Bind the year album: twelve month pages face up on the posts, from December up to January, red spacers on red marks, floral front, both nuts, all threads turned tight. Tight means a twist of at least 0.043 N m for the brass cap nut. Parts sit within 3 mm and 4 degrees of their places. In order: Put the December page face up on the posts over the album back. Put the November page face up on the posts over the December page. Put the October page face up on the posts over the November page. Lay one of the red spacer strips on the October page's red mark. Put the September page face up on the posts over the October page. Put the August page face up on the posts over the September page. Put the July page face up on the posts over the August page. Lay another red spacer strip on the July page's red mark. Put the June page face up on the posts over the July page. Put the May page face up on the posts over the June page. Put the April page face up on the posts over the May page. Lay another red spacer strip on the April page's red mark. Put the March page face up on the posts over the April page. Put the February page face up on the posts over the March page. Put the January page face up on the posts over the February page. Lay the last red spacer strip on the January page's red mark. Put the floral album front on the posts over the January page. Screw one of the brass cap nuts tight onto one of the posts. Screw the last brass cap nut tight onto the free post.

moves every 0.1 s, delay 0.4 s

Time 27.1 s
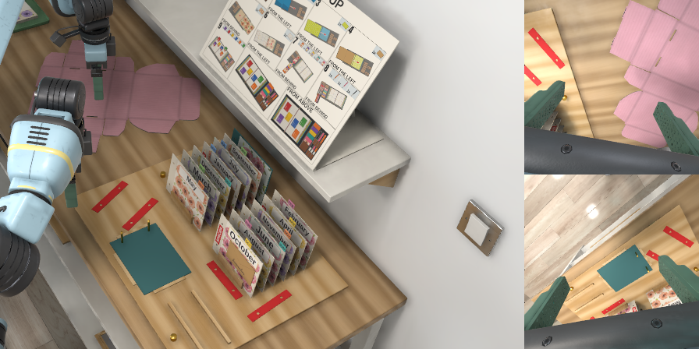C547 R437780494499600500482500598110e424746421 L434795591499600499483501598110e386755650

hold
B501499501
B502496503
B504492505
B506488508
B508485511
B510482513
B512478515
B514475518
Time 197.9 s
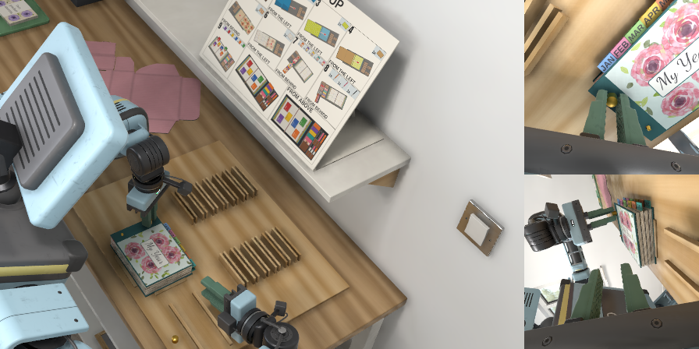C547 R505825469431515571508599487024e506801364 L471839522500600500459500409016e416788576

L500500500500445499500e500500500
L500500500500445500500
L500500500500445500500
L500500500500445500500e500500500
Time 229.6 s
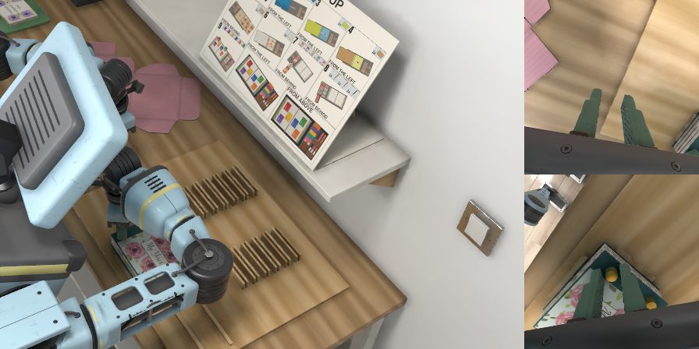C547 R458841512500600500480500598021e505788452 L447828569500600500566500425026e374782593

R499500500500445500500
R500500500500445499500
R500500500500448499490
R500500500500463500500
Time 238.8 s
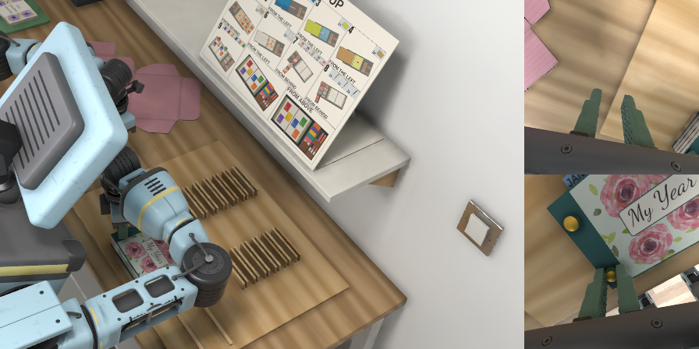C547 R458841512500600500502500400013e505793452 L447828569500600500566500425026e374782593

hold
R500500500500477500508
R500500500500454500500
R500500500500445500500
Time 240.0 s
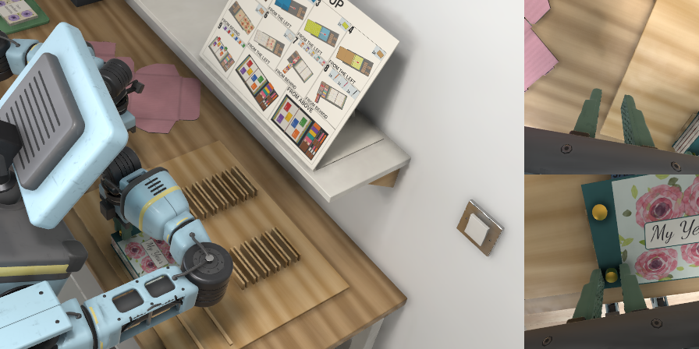C547 R458841512500600500577500436021e505791452 L447828569500600500566500425026e374782593

R500500500500445500500
R500500500500445499500
R500500500500445499500
R500499501500445500500
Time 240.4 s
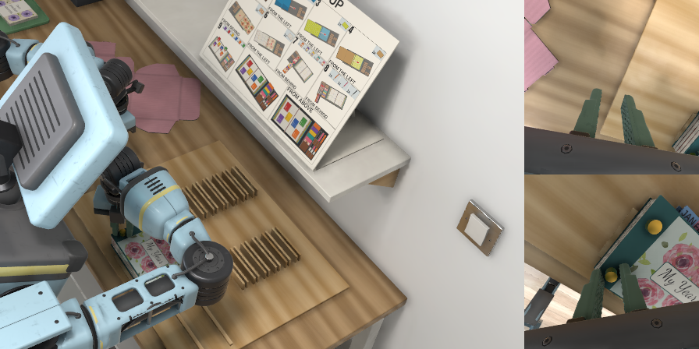C547 R458841512500600500599500512021e505790452 L447828569500600500566500425026e374782593

R500499500500445500500
R500500500500445500500
R500500500500445500500
R500500500500445500500
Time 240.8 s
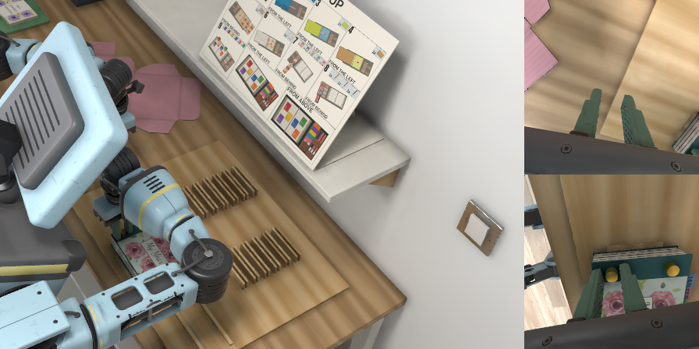C547 R458841512500600500559500581021e505789452 L447828569500600500566500425026e374782593

R500500500500445499500
R500500500500445499500
R500500500500444500500
R500500500499445500500
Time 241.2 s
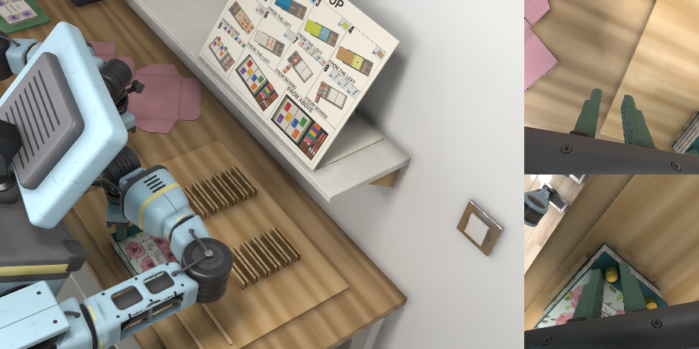C547 R458841512500600500481500598021e505788452 L447828569500600500566500425026e374782593

R500500500499445500500
R500500500500445500500
R500500500500448500490
R500500500500463499500
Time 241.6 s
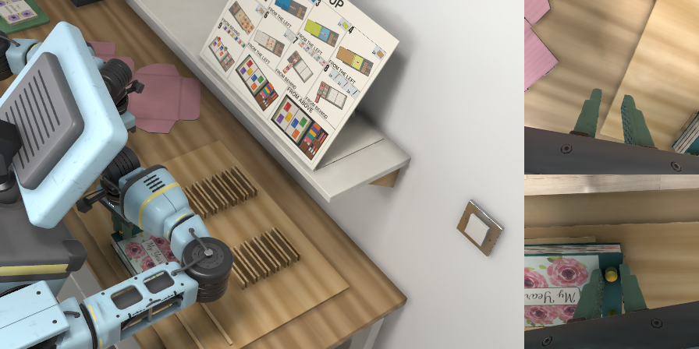C547 R458841512500600500415500553021e505788452 L447828569500600500566500425026e374782593

R500500500500484499500
R500500500500515500500
R500500500500541500497e501498499
R500500500500553500500
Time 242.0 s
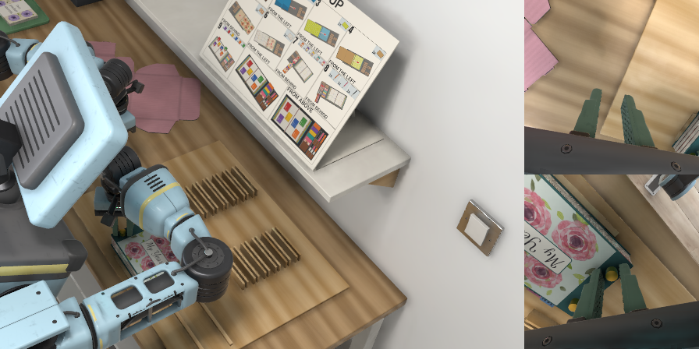C547 R458841512500600500402500479014e505788452 L447828569500600500566500425026e374782593

R500500500500556500500
R500500500500556500500
R500500500501556500500
R500500500501556501500
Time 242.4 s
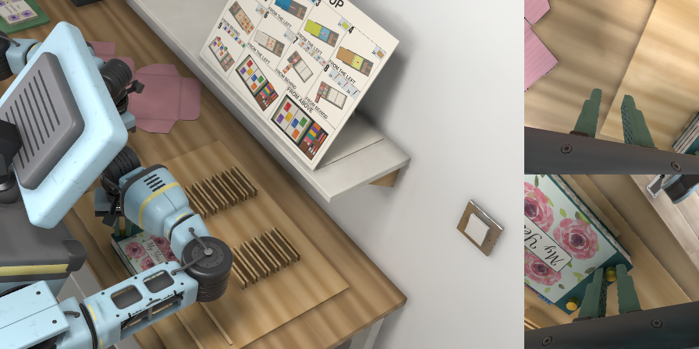C547 R458841512500600500401500510014e505787453 L447828569500600500566500425026e374782593

R500500500500556501500
R500500500500556500500
R500500500500557500500e501498499
R500500500500556500500
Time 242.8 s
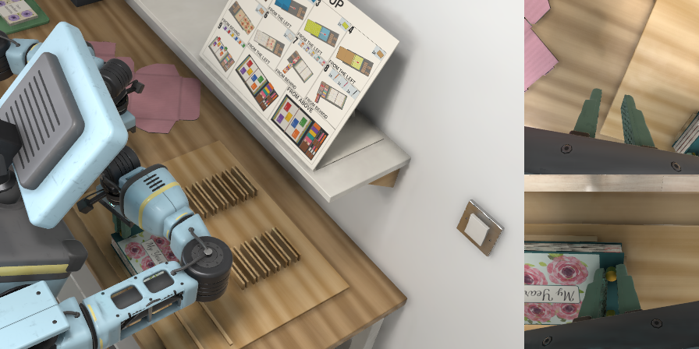C547 R458841512500600500440500580014e505788452 L447828569500600500566500425026e374782593

R500500500500556500500
R500500501501556500500
R500500501501556500500
R500500500500556501500
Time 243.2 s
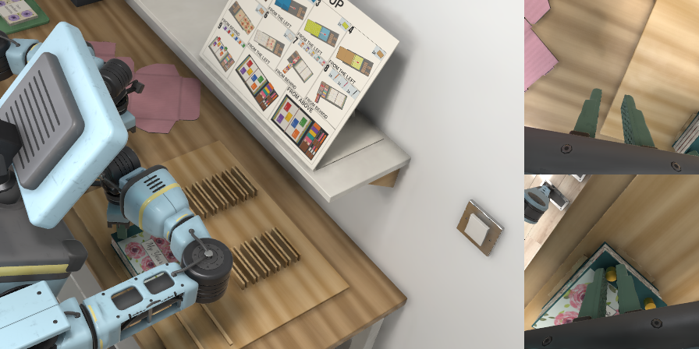C547 R458841512500600500509500600014e505788452 L447828569500600500566500425026e374782593

R500500500500556501500
R500500501500556500500
R500500501500556500500
R500500501500556500500
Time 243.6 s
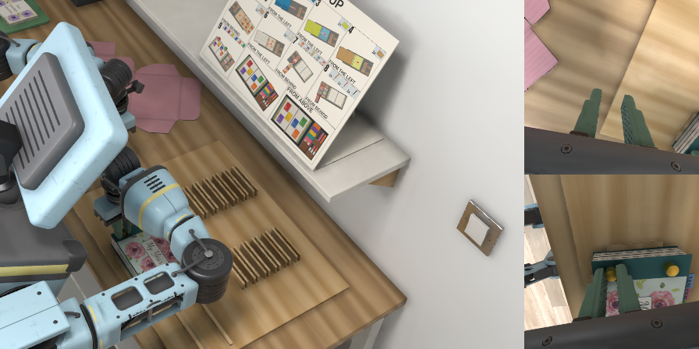C547 R458841512500600500580500560014e505789452 L447828568500600500566500425026e374782593

R500500501500556500500
R500500500500556500500e500500500
R500501500501556500500
R500501500500556500500
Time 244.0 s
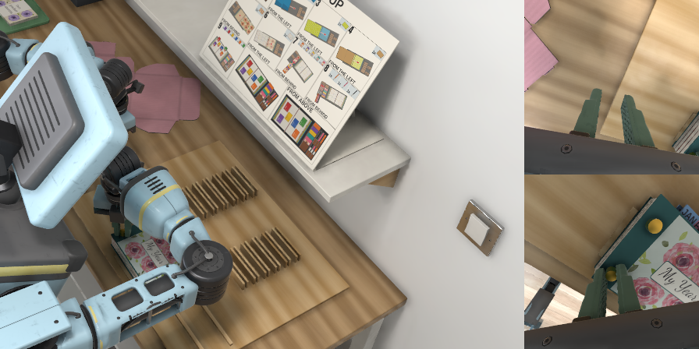C547 R458841512500600500596500471014e505791452 L447828568500600500566500425026e374782593

R500501500500556500500
R500501500500556500500
R500501500500552500500
R500501500500533500500
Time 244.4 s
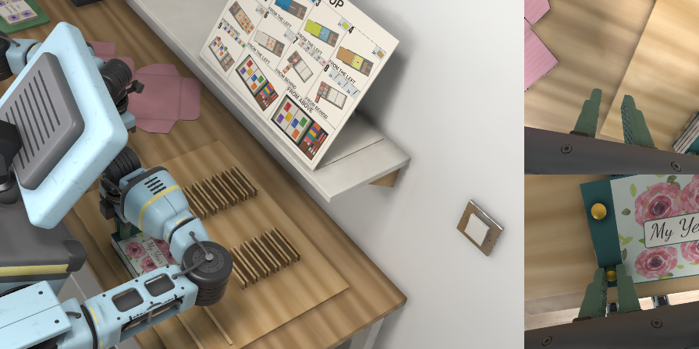C547 R458841512500600500543500410014e505792452 L447828569500600500566500425026e374782593

hold
hold
hold
R500500500500477500508
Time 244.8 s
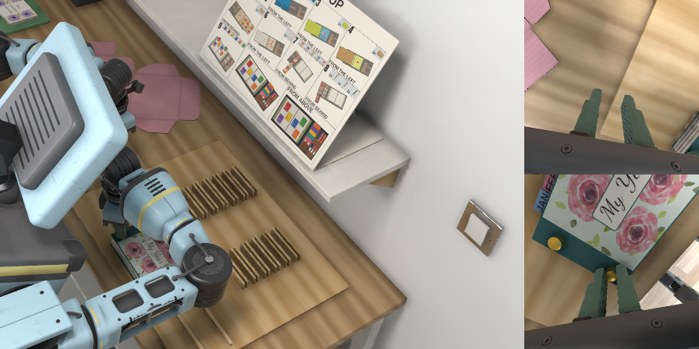C547 R458841512500600500468500405014e505793453 L447828569500600500566500425026e374782593

R500500500500454500500
R500500500500446500500
R500500500500445500500
R500500500500445500500
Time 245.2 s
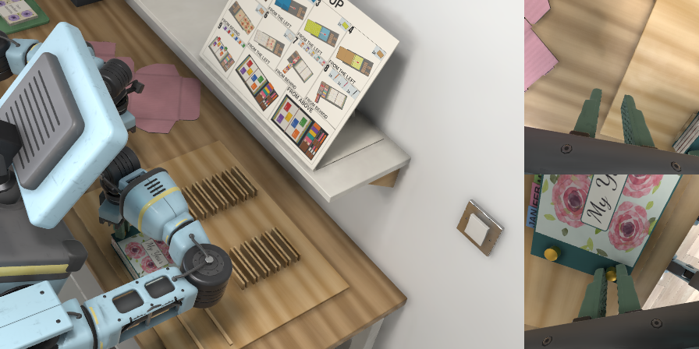C547 R458841512500600500467500405014e505793452 L447828569500600500566500425026e374782593

R501500500500445499500e500493501
R501500500500445499500
R500499500500445500500
R499500500500445500500
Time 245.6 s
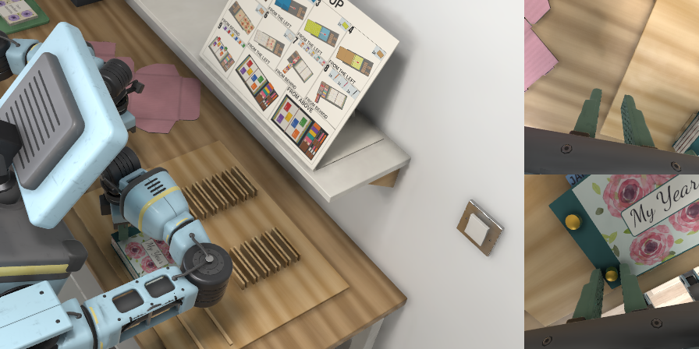C547 R458841512500600500545500411022e505792452 L447828569500600500566500425026e374782593

R500500500500445500500
R500500500500445500500
R500500500500445500500
R500500500500445500500
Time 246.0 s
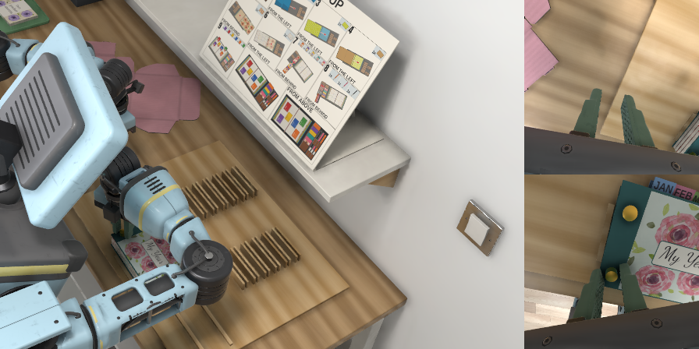C547 R458841512500600500596500472022e505790452 L447828569500600500566500425026e374782593

R500500500500445499500
R500500500500445499500
R500500500500445500500
R500500500500445500500
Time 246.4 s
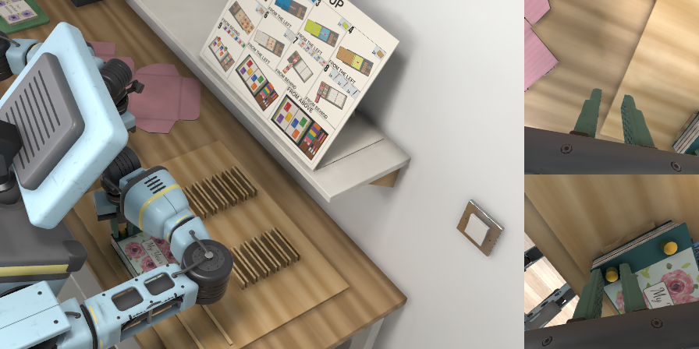C547 R458841512500600500586500551022e505790452 L447828569500600500566500425026e374782593

R500499500500445500500
R500499500500445500500
R500500501500445500500e500495500
R500500500500445499500
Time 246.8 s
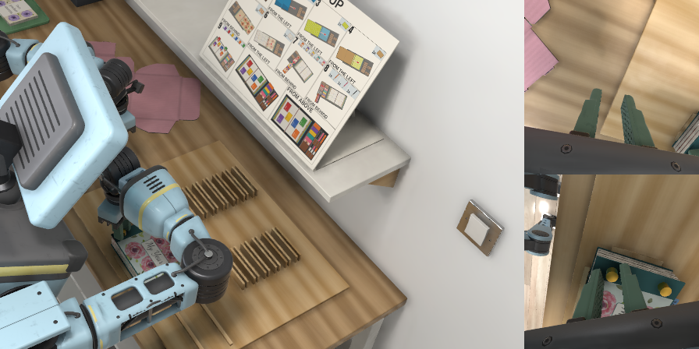C547 R458841512500600500522500598022e505789452 L447828569500600500566500425026e374782593

R500500500500445499500
R500500500499445500500
R500500500499445500500
R500500500500445500500
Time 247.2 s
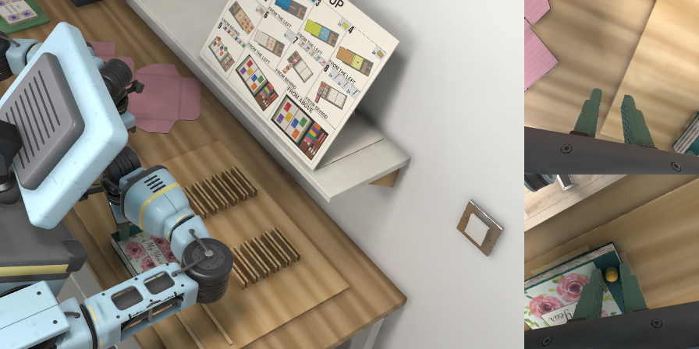C547 R458841512500600500443500582022e505787452 L447828569500600500566500425026e374782593

R500500500500448500488
R500500500500463500500
R500500500500483500500
R500500500500513500500
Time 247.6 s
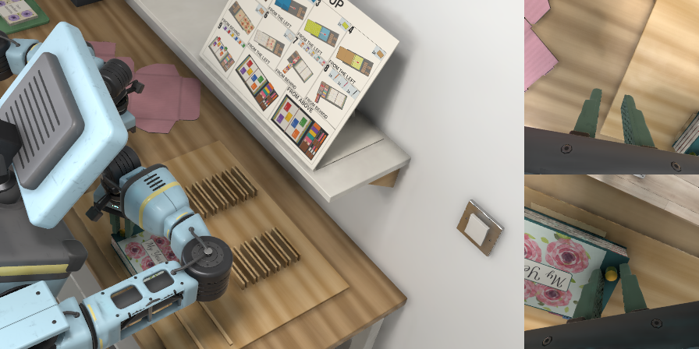C547 R458841512500600500401500515022e505787452 L447828569500600500566500425026e374782593

R500500500500539500495
R500500500500551500504
R500500500500553500500
R500500500500553500500
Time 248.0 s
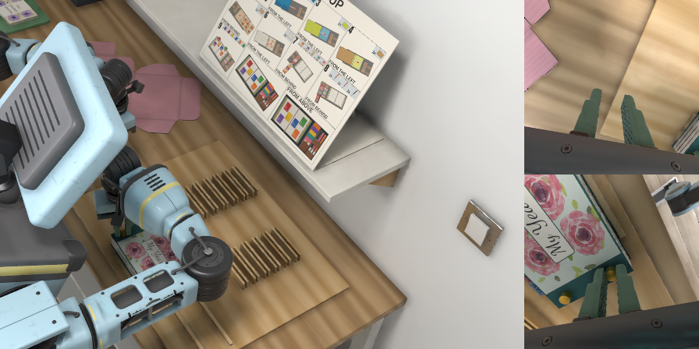C547 R458841512500600500404500474013e505787452 L447828569500600500566500425026e374782593

R500500500500553500500e501498499
R500500500500552500500
R500500500500552500500
R500500500500553500500
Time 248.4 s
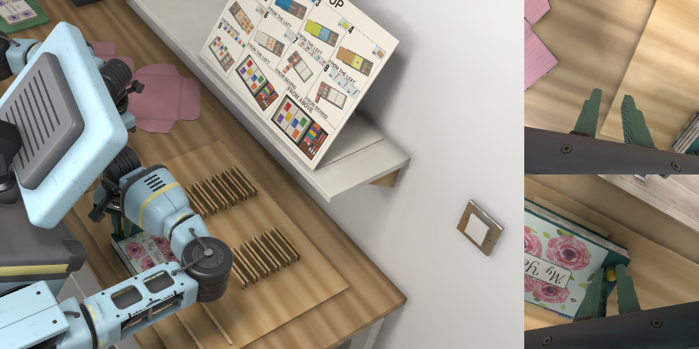C547 R458841512500600500411500546013e505788452 L447828569500600500566500425026e374782593

R500500500500553500500
R500500500500553500500
R500500500500553500500
R500500500501552500500
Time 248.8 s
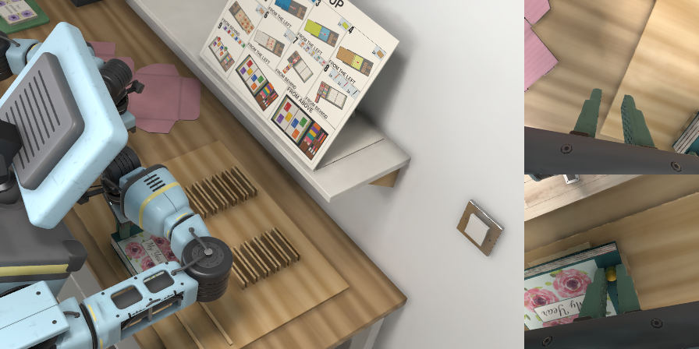C547 R458841512500600500469500595013e505788452 L447828569500600500566500425026e374782593

R500500500501552500500
R500500500500553500500
R500500500500553501500e500499500
R500500501500552501500
